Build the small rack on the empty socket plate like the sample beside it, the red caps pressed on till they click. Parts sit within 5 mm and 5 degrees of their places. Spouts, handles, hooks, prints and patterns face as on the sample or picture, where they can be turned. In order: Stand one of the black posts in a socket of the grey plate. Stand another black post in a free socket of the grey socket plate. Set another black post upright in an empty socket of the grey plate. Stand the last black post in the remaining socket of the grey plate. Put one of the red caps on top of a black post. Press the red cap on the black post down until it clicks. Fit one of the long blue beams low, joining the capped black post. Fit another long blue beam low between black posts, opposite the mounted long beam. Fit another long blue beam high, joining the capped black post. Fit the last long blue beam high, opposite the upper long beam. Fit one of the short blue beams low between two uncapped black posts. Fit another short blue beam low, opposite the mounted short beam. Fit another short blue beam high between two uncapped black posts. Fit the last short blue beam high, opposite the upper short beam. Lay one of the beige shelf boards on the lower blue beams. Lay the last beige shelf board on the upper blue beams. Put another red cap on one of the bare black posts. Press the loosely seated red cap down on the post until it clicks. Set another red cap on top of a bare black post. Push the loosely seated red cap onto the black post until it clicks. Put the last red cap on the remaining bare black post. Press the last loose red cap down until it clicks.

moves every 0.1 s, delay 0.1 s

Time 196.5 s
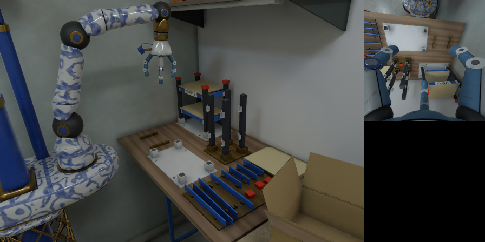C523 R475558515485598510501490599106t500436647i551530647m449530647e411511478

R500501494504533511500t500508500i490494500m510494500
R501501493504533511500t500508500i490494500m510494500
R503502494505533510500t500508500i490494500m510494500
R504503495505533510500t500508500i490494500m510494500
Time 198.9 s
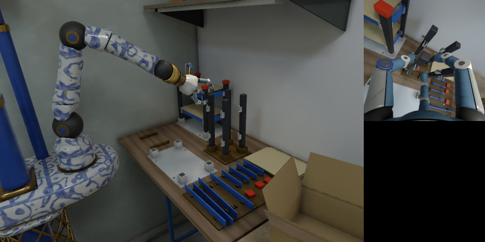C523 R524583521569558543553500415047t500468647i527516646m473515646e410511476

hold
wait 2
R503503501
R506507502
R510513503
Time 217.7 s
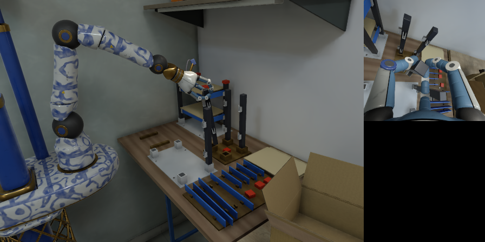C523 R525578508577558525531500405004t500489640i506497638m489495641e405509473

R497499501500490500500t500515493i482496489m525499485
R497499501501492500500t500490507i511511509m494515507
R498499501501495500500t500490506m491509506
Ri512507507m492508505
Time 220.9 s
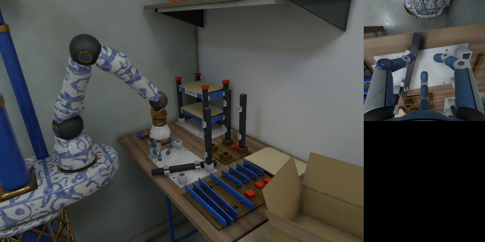C523 R467642489497600502493498600045t500469647i527515647m473515646e425519455

R492507497498490497500
R497503499499496499500
hold
hold
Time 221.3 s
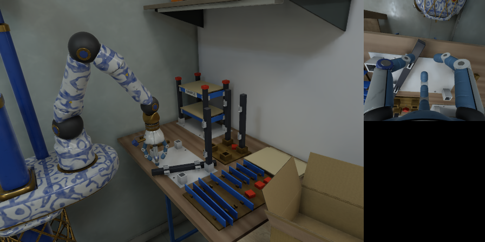C523 R465644488500600500484500599045t500469647i527515647m473515646e425519456

hold
hold
R500502497
R500506494
R500511491499500500500e508506495
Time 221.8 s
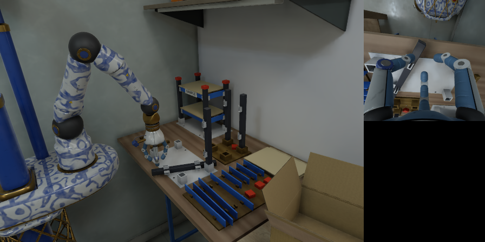C523 R465645487500600500484500599045t500469647i527515647m473515646e425519455

R501515490
R501518493
R500517497
R499514500
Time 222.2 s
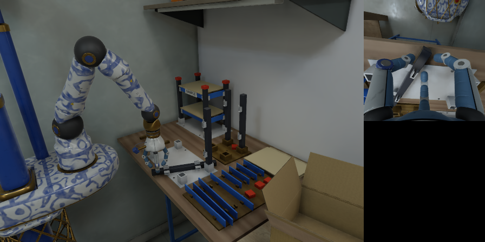C523 R465652484500600500484500599045t500469647i527515647m473515646e431523454

R499510500
R500506500
hold
hold
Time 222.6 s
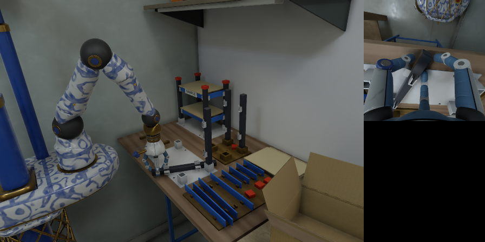C523 R465655484500600499484501599045t500469647i527515647m473515646e433524455

R500499500t500503500i498499500m502499500
Rt500508500i493496500m507496500
Rt500512500i490494500m510494500
Rt500502499i497498499m503499499
Rt500506497i492495496m508495496
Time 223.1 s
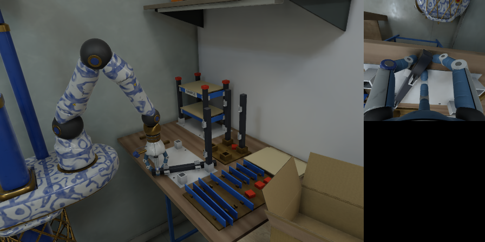C523 R465655484500600499484501599032t500477647i521512647m479512647e433524455

Rt500512494i485491492m514491492
Rt500515493i483490491m516490491
Ri487491493m513491493
Rt500514494i487491493m513491493
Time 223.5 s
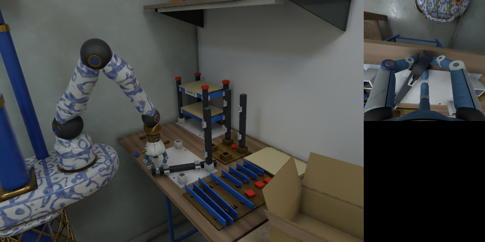C523 R465655484500600499484501599024t500478645i515511644m485511644e433524455

hold
Ri488490493
R500498500
R498493500
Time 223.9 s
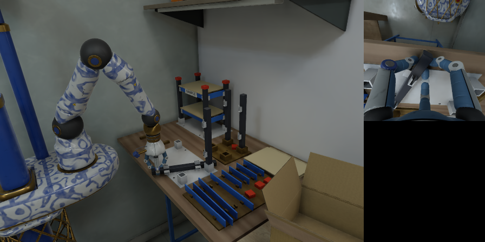C523 R465655484500600499484501599022t500478645i514511644m486511643e433524455

R496486500t500514494m510490494
R494474500
R493463500
R494458500500499500500t500515494i491490494
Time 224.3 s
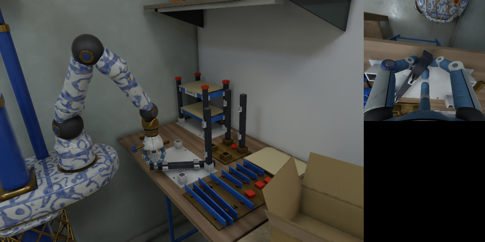C523 R462642484500600499484501599021t500477646i512511643m487510644e423518455

R495457501
R498457502i494490496
R501458503m507490494
R505459506500503502500
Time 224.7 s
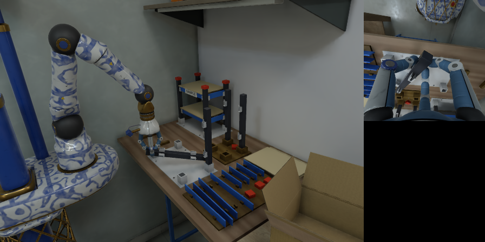C523 R462627485500600499483501599020t500477646i511510643m488510643e406510461

R508461512501506504500t500516493i495489496e489496509
R511466520501511509500e512504492
R513470526500516513500e533512483
R517474529500519516500
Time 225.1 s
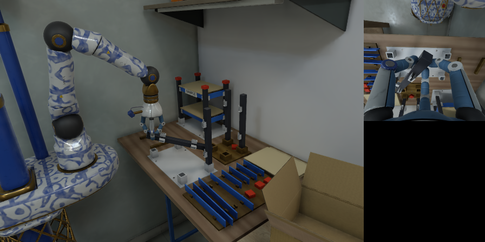C523 R465612493488599500499500600020t500477646i511510643m488510643e409511460

R519476528501521517500i496488496m506489495
R523478524503523519500
R528479519504525520500t500515493i491492494m509492494
R532480511506526520500
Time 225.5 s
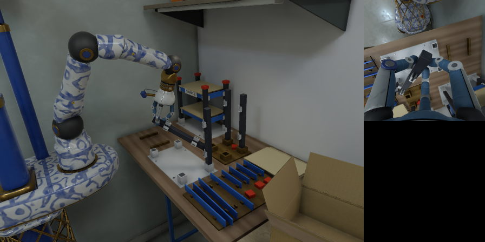C523 R474601503464592512531499595020t500477646i512509643m490510643e430522455

R534481502509528520500
R533482491511528519500t500515494m505489495
R530485482513528518500
R526488474514527517500
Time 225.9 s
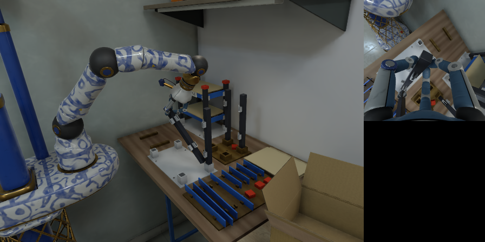C523 R488591500451573548569499572018t500477646i509510642m490510643e442533449

R521490470514525515500i494491496m507492495
R514493474511519511500e499515471
R508496483508513506500e497509480
R504499492504506503500e498504490
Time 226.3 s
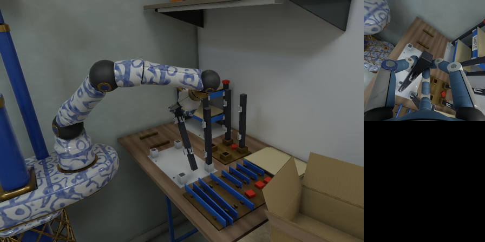C523 R494588492456559568584500554018t500477646i508510642m490510643e442539438

R501500498501502501500e500501497
hold
hold
hold
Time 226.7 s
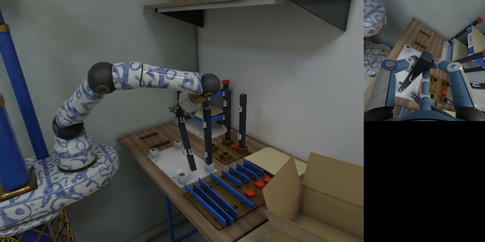C523 R494588491457557570585500553018t500477646i509510642m490510643e442540437

hold
hold
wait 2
R497498504t500522489i486486489m516486488
R494495510501499500500t500528484i480483482m522483481
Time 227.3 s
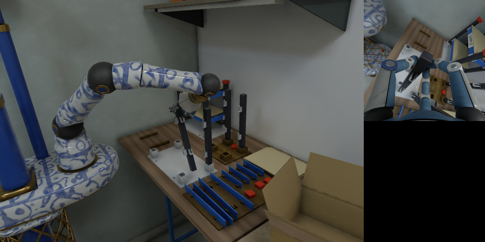C523 R493588493457557570585500553016t500478646i507510642m493510642e441539437

R489491520502498500500i480483482
R485488528504498499500t500530483i480481482m519482483
R482488535505497499500
R482488539505497499500
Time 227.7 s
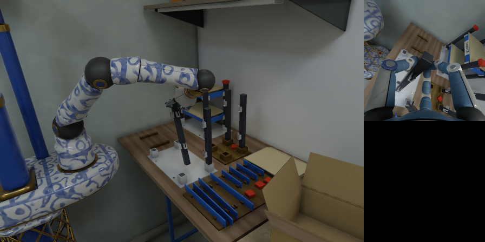C523 R488584503455554571583496555015t500478646i506511641m494510641e439535440

R484490543505497499500
R485493545506496499500
R486496548507496500500i481479482m518481483
R488498548507496500500
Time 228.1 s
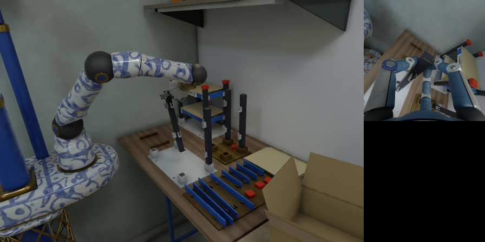C523 R481581523451549572580491560014t500478646i506511642m494510641e440533445

R490499545506497499500
R492500539505497499500e511508510
R495500528
R498500517503499500500i482479481m518480483
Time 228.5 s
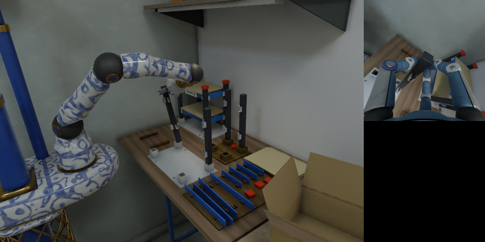C523 R478581539448544573577486563014t500478646i505511642m494510641e444535450

R499500507
hold
R500500500
hold
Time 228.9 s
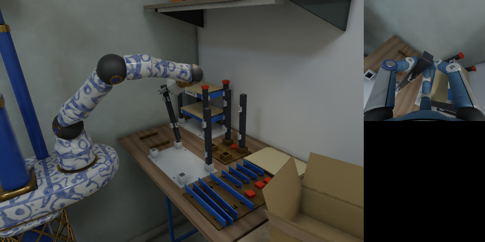C523 R478581541448543574577485563014t500478646i505511642m494510642e445536450

hold
Ri482478481m517480483
hold
hold
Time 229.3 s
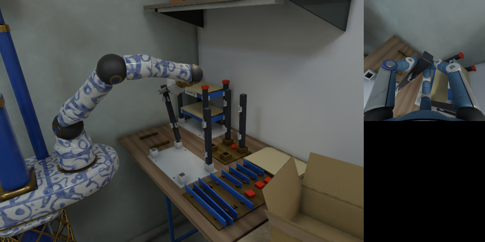C523 R478581541448543574577485563014t500478646i505511642m494510641e445536450

R502502500500502499500
R503505500501503499500
R502506499m516479484
R501506500
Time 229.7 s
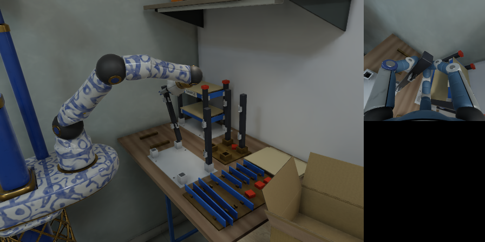C523 R479583541450543576578484560014t500478646i505510642m494510642e445536449

R500504500
hold
hold
Ri483477481
hold
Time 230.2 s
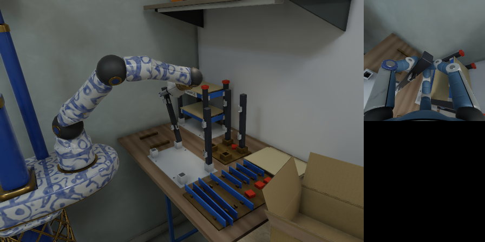C523 R479584541450543576578484560014t500478646i506510642m494510642e445537449

R499500500
R496499501m515480485
R491500502
R487501502
R486501502
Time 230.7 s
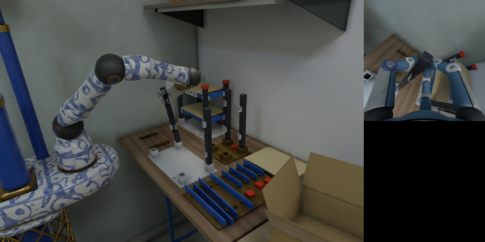C523 R475584542451543576578484560014t500478646i506510642m494510642e443535449

R486501503
R489501503500500501500
R494501501501500502500i483477481m514479486
R504500498501500504500
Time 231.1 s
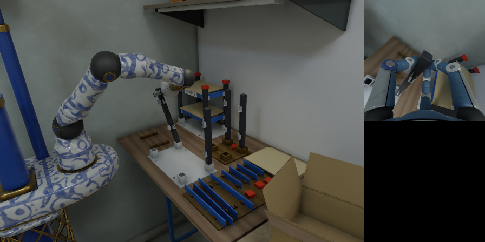C523 R471585543450541576578485560014t500478646i506510642m495510641e442533448

R514500495501499506500i480482481m519482482
R522501494502499508500
R524502494502500508500
R516502496
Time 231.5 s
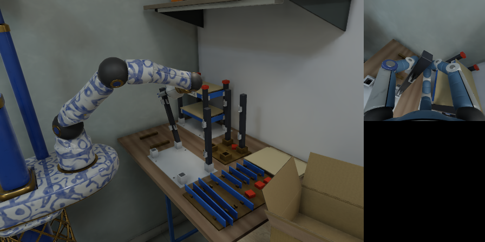C523 R479585540446535576579491560014t500478646i506510642m495510641e448541448

R505500499501500502500
R500500500
hold
R501500500
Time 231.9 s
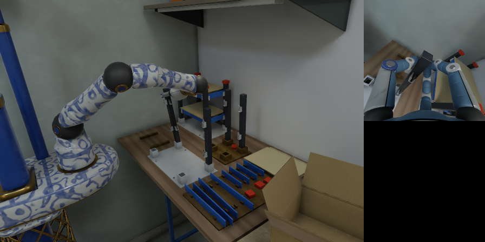C523 R480585540445533577579491560014t500478646i506510642m495510641e450542449

R504499499496500499500
R509500498492500497500
R513501497489500495500
R516504497488501495500
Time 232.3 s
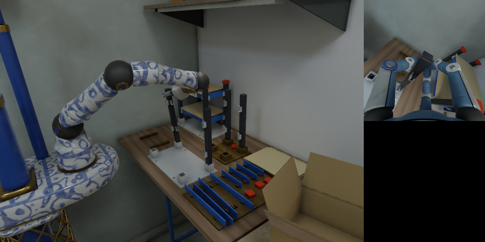C523 R484586539447543573579494561014t500478646i506510642m495510642e450541452

R513509497491500496500
R509513498495500498500
R505514499
R503512499499500499500
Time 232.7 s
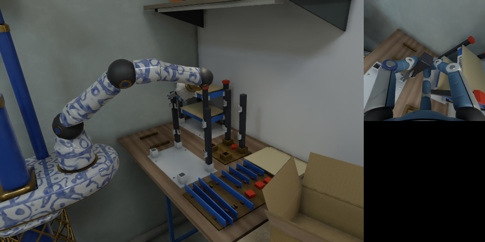C523 R488591538448550570579497561014t500478646i505510642m495510642e452542455

R502507499499500499500
hold
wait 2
R500500500500500500500
hold
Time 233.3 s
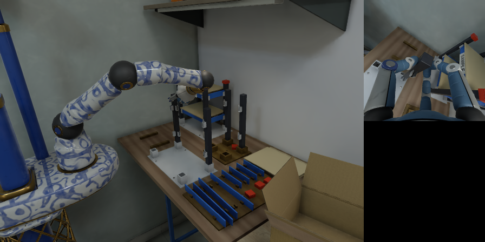C523 R488592538448550569579497561014t500478646i505510642m495510642e452543455

hold
hold
R500500500500500500500
hold
hold
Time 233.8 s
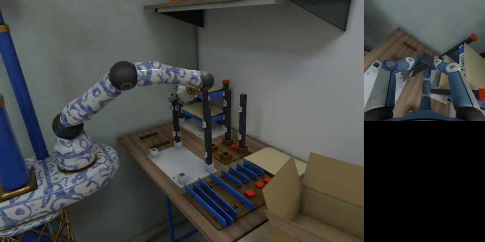C523 R488592538448549570579497561014t500478646i505510642m495510642e453543455

Ri481481481m518482481
Rt500522490i486487488m513487488
R500500500499500499500t500507498i497496497m503496497
R501501500t500499500i503500500m497500500
R501501500499500499500t500499500i504500500m497500500
Rt500498499i504500500m496500500
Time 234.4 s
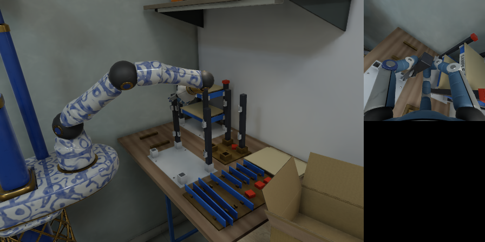C523 R489592538448550569579497561018t500476646i507512642m493511642e453543455

Rt500498499i503501500m496501500
Rt500494499i510504502m490504502
Rt500491500i517505504m485505503
Rt500494501i515503504m486504504
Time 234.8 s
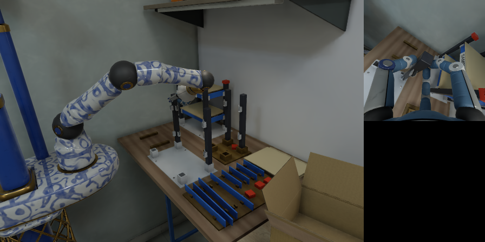C523 R489593538449551569579497561029t500471646i514514642m486513643e452543456

Rt500499501m490502503
Ri505500502m494501502
R500499500
hold
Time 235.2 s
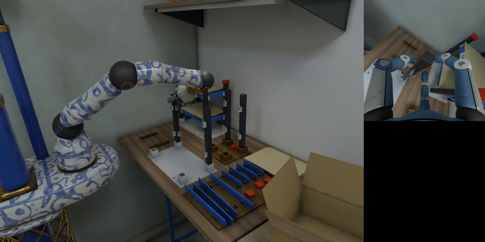C523 R489592538449551569579497561047t500468647i527516646m473516646e452543456

R500499500
R501498500
R502497498
R504494495
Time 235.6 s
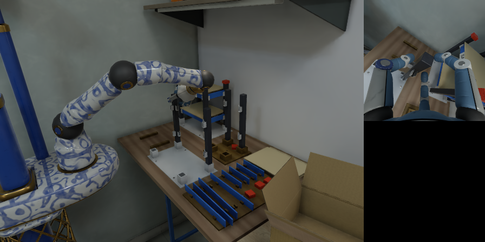C523 R489592538449551569579497561048t500468647i528516647m473516646e452543456

R509486489
R513480484500501500500
R517480484500505500500
R521483487500511500500
